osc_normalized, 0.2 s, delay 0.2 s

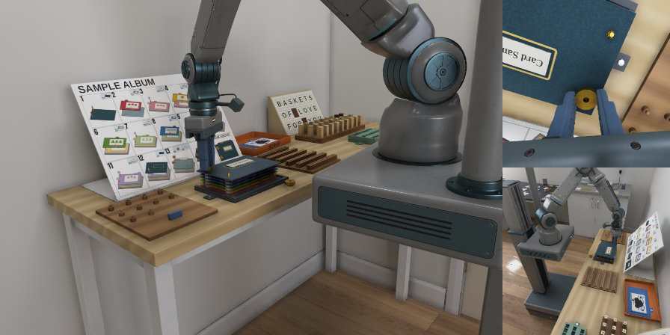R 505 134 68, 0 1 -100, -34 94 1, 23. Base. Camera -169 797 338, 60 -74 -29, -78 -62 -4

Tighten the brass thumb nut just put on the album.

[0.012, -0.006, 0.018, 0.000, -0.013, -0.014, 1.00, 0.000, 0.000, 0.000]
